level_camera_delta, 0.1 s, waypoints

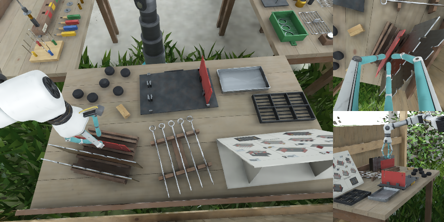R -266 553 171, 0 100 0, -20 0 -98, 21, tips 0 -17 199, 15 9 199, -14 9 199. Base. Camera 697, -4 89 45, 100 4 0

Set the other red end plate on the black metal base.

R499535497500500501499t500501500i499501500m500500500 B500500500
